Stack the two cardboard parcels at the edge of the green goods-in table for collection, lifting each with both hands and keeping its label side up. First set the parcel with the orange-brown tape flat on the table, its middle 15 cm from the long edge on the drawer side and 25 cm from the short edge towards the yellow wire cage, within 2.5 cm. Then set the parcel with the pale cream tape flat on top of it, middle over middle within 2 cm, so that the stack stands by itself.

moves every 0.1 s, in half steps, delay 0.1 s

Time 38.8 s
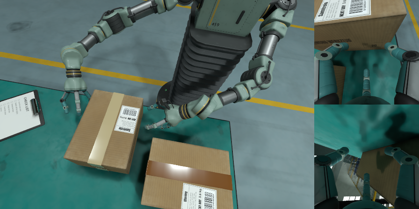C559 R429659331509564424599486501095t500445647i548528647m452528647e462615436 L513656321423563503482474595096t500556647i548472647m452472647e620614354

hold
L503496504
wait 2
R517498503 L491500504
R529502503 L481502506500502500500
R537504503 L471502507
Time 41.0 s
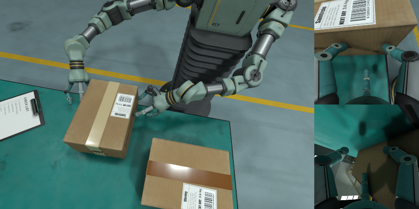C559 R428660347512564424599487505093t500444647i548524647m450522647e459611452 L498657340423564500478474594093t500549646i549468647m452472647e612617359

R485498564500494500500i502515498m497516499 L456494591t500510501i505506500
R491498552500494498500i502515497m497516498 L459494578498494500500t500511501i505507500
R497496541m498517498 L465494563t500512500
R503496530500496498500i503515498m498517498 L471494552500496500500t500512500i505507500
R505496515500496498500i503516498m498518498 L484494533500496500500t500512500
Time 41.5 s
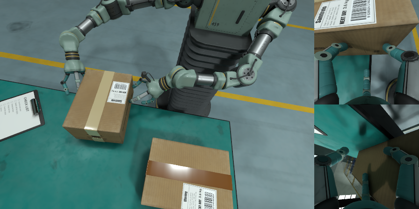C559 R422660359515564425599487508093t500444647i547525646m451524647e458608456 L493657354423563497475474593094t500551647i549470647m452472647e609619362

R502498502m498519498 L496494521t500512500
R495498497i503516499 L510492510
R485496497500498500500i502513499 L524492508t500511499
R474494501m497512498 L534492506
R468494502i500505499m497506498 L541496503t500502500i505501500
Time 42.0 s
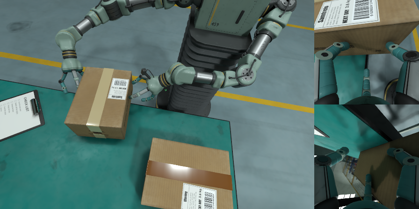C559 R418660360517564425598486511104t500445647i550539646m452539646e458609452 L494657358423563496474474593101t500563646i551476647m452472647e611620361

R474496505i499493501m500497501 L533498500t500494500i498497500
Ri498489502m502490502 L520498500t500492501i496496500
Ri498489501m503488502 Lt500493500i496496500
R503496504i499492500m501489501 Li497498500
hold
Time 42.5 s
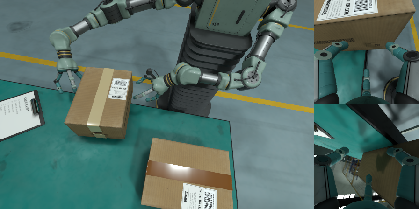C559 R414660360517564425598486511099t500445647i549531647m452533646e459610448 L498657358423563496474474593097t500557647i550472647m452472647e615621359

Ri500498500
hold
hold
L502498500
R507494503
hold
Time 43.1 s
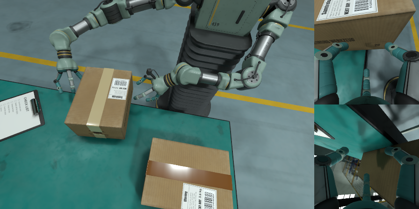C559 R414660360517564425598486511096t500444647i549528646m451528647e459609448 L499657357423564496473474593096t500556646i549472647m452472647e615621359

hold
hold
R497470505501496504500 L518486485e509498494
R489440506499492508500 L534478465
R486404501499484516500 L557468445
R492384489498478521500 L574464436500500498500t500505500i504497500m495497500
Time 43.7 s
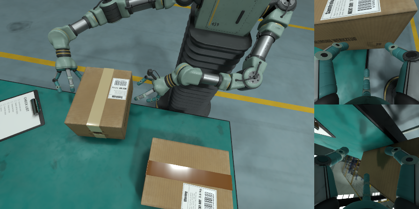C559 R412655360517564425599489513096t500444647i549528646m451528647e457605448 L501655354423564496473474593096t500556646i549472647m452472647e619620357

R504378475497472527500 L587462431497500494500t500513500i512493500m488493500
R517384460497468529500 L593460428497498492500t500521500i518489500m481489500
R531398448497466531500 L595462430494498489500t500519501i518490500m481489500
R542412438495466531500 L597464430494498487500t500511500i512493499
R553426432495466531500 L597466432491500485500t500505500m495497499
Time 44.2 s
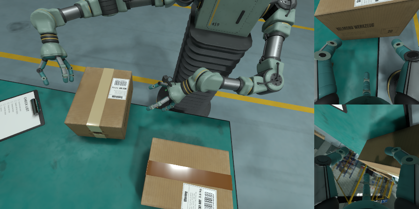C559 R413634354520567428595506532096t500444647i549528646m451528647e456597442 L518649340425566494472477593136t500576647i565462647m434462647e632613349

R560438426495466531500 L597468432491500483500t500505499
R569448420495466531500 L597470432491498483500t500503499
R572458416495466531500 L599470431491498481500t500501500e558452483
R578466413495466531500 L599472431491498481500
R580474412495468531500 L600474433489498482500
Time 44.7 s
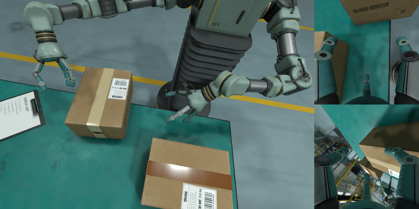C559 R426621336522570432578530555096t500444647i549528646m451528647e458594429 L540643323435575488468487594142t500582647i570459646m429459646e650600343

R583480410495468531500 L597476432489498482500
R585488409495468531500 L599478431486496480500
R587494409495466531500 L599478429486496480500
R589500409495466531500 L599480429486496480500
R592508410495468531500 L599482429486496480500
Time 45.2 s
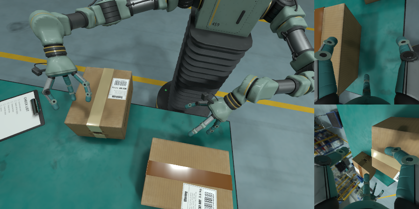C559 R442619318522573435556545569096t500444647i549528646m451528647e461594417 L559639310445581480466499594142t500582647i570459646m429459646e659592342

R592514410495468531500e546508415 L597486430484496480500
R592520412495468531500e551512413 L597490428484496480500
R592526414495468531500 L597494428484496479500
R593532416496468533500 L594498424484496479500
R593540418496468533500 L592502422484496479500
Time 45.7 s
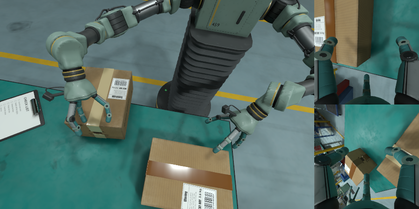C559 R460623299520576438526557578096t500444647i549528646m451528647e470596401 L580637294458586470464514592142t500582647i570459646m429459646e668584343

R594548422496468533500 L589512421484494480500
R592558426495468531500 L585522420485494482500
R588566433495468531500 L577536419487496486500
R583576442495468531500 L565548421
R573582456495470529500 L546558431
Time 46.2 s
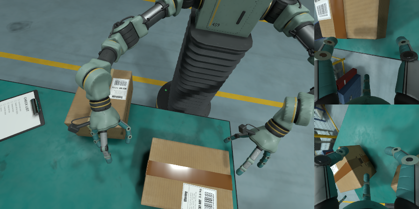C559 R481636280516579441490561578096t500444647i549528646m451528647e485600384 L599641274471587459464530589142t500582647i570459646m429459646e671584343

R563584468497474527500 L528564440
R550578483498480523500 L510564455
R539570491497484519500 L498560468
R527558501498488513500 L490548479
R517546505497490509500 L489536486
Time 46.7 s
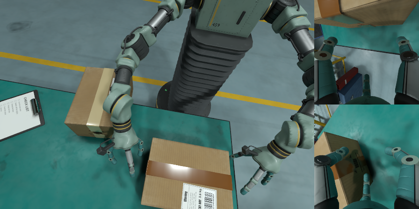C559 R492653274512580441466559574096t500444647i549528646m451528647e493607380 L604655262472587459465531588142t500582647i570459646m429459646e662593343

R511526506 L493522493
hold
hold
R503496506500500502500
L503498506
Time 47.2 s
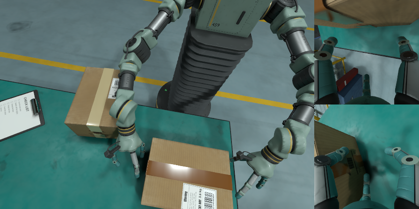C559 R494658274512580441462558572096t500444647i549528646m451528647e494609380 L602659260472587458464531588142t500582647i570459646m429459646e659595343

hold
R501496504500500500500
hold
hold
hold
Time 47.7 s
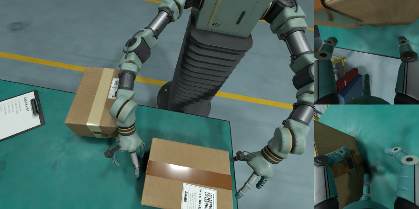C559 R494658274512580441462558572096t500444647i549528646m451528647e494609380 L602659261472587458464531588142t500582647i570459646m429459646e659596343

hold
hold
R501496504 L501494506
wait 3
R514496501 L487498506
R524496500 L475498509
R532496498 L465498510498500500500
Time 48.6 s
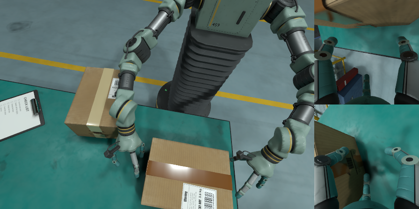C559 R494658274512580441462558572096t500444647i549528646m451528647e494609380 L601659261472587458464531588142t500582647i570459646m429459646e658595342

R533496500 L467496508
R536496500 L467496508
R538496499 L467496508
R532496498 L473496509
R530496499 L475496509
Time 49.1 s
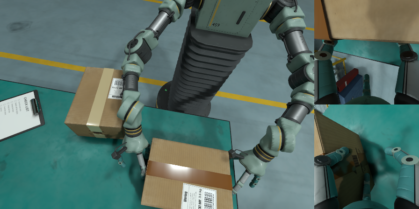C559 R499658273511580441462558572095t500445647i549528646m453529647e495610379 L595659262472586458465532588142t500582647i570459646m429459646e654595342

R530498499t500498499m496498500 L477496508
Rt500497499 Lt500503498i503502500
R529498501t500496499m494497500 Li503503500
R529496501t500495500m493497500 Lt500505498i504504500
R527494501t500494500m492497500 L481494507
R529492501m491497499 L481490509t500506498i505505500
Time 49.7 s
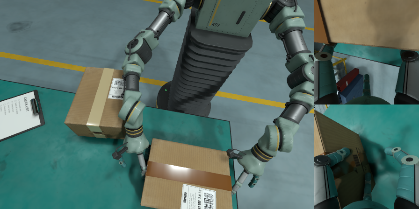C559 R500658273510581442463558573092t500447646i549528646m457531647e495609379 L594659262473587458466532588142t500579647i568456647m429459646e653595342

R529486501t500493500m490497499 L483484509t500506498i505505500
R528478499m489496499 L483478509t500507497i506506499
R528466499t500492500 L481464509
R526454499t500491500m488496499 L479452510i508506498
R525444502t500491500m487495499 L479442510t500505498
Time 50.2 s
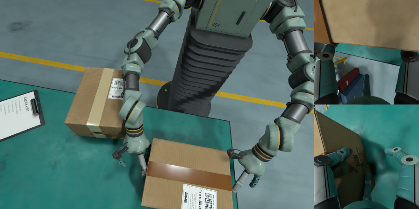C559 R500655273510581442462557573092t500447646i549528646m456531647e494608379 L594657262474587458466533588142t500583646i566458648m429459646e654593342

R525444502t500490500m486495499 L479440510i511505497
R525456502t500490500m486495499 L479452510t500504499i512505496
Rt500490500m485494499e516498487 Li513505496
Rt500490500m484494499 Lt500503499i514504495
Rt500490499m483494498 Li515504495
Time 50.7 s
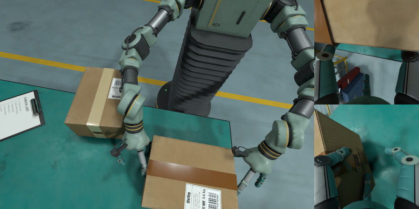C559 R500648274510581442461557573093t500446647i549528646m456529647e493605379 L594650262474587458466533588142t500583646i566459648m429459646e655589342

Rt500490499m483494498 Lt500502499i516504495
Rt500490499m483495498 Li516504495
Rm483495498 Li516504495
Li516504494
R529486501m483495497 L478482512i517504494
R528470509t500489499 L480466522
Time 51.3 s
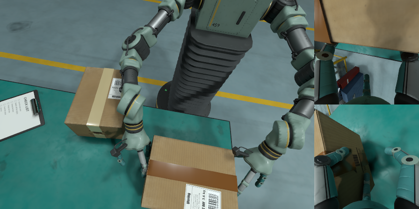C559 R500648274510581442461557572095t500445647i549528646m453528647e493605379 L595650262475587458465532588142t500581647i568459648m429459646e655589342

R531454527m483495497 L482448538t500505498i517504494
R534444555 L487440565e549474501
R540450584m483496497 L490446593t500506498i517505493e562476503
R544464606 L494460615
R544476618499500496500 L496470625
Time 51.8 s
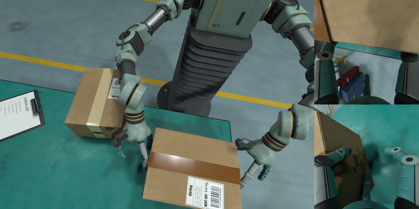C559 R501641283510581442461557572095t500445647i549528646m452527647e482605389 L596643271475587458464532588142t500580647i570459647m429459646e667583342

R546488620m483496497 L496484627499504506500t500507497
R546502618 L496496623
R544514608499500496500t500489498 L494510613
R542528596m482496497 L492522603t500507497
R539542578t500488498 L489536587i517505493
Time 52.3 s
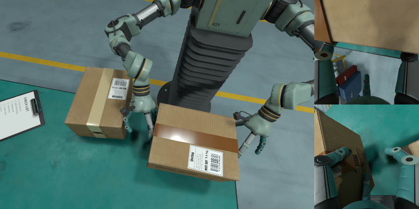C559 R505641307510580441462558572095t500445646i549528646m452528647e469607407 L600643295474587457465533588142t500581647i570459647m429459646e681582346

R535550561t500488499 L488542571501504506500t500508496
R532554543499500496500 L485546551
R532552529 L482546538t500509496i517505494
R529546517 L482542526
R528540511m483496497 L481536520i518505494
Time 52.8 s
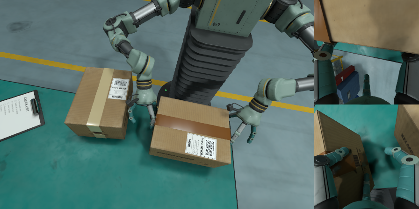C559 R506652318510581442462557573096t500444646i549528646m452528647e467612415 L601654306474587458465532588142t500581646i570459646m429459646e684589347

R527532505t500488500 L480526516t500509497
R525524504 L482520511
R519514503 L489514508
R512506500 L499506504t500511495i515507493
R504504501t500490500 L511504502t500511495i514507494
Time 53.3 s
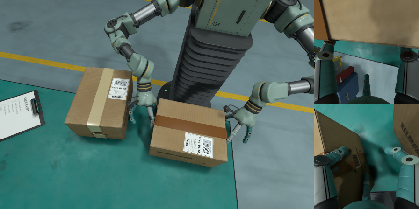C559 R506658320510579440462559572097t500442646i549528646m451527647e467615417 L602659307473586457464532588142t500581647i574458646m429459646e685592348

R498502502t500492499 L522502500
R492500503t500499500i497499500m497500500 L535498500i510506496
R491498506t500510500i493496500m510499501 L538496499t500500501i507507497
R493498505t500517500i487493499m519496500 L531494501t500493503i502505499
Rt500517500i486492499m522494499 Lt500492504i491499504
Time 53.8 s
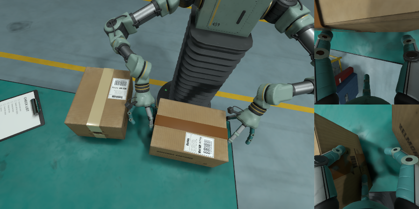C559 R505659320512580441462558572095t500442647i545526646m449525646e467614418 L607660306471586458465531588142t500590643i586466641m429459646e690592350

Rt500499500i506503500m498504500 Li488496505
Lt500497501i489495504
Li492495502
L502498502
Ri502501500 Li498498501
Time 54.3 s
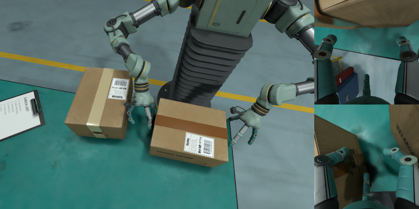C559 R504659320511580441463558572094t500444647i547527646m452527647e467614418 L608660306472586458466531589142t500582647i573460646m429459646e691592350

R500496502
L502500500
R500498500
hold
hold
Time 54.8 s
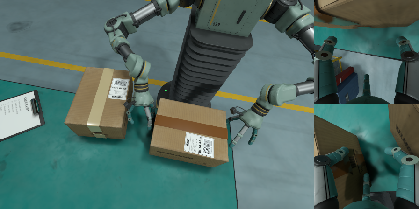C559 R504659320511580441463558572096t500444647i548528646m452528646e467614418 L608660306472586458466531589142t500582647i572459647m429459646e691592350

hold
R504470513 L506476519502498500500
R505440528 L507456539504496501500
R503404540502500502500 L501430561513492506500
R497384549505500503500 L491418575522490508500
R487372549505500505500 L471410578531486513500
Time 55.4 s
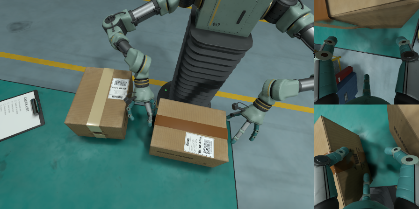C559 R504649324511580441462558572096t500444647i548528646m451528646e463608420 L609653312471588461463527589142t500582647i572459647m429459646e693587351

R472372548507500507500t500496500i503502500m497502500 L455412579535484514500t500496500i496502500m504502500
R455376543507500507500t500488500i511506500m490506500 L436420575535482516500t500488500i489506500m511506500
R438380538509500506500t500480500i517510500m483510500 L421428569535480516500t500488500m511506500
R421390535509502506500t500481501i519511500m481511500 L410436563534478518500t500490500i491505500m510506500
R408400531510502508500t500487501m486508500 L401444559534478520500t500493500i491505500m510506500
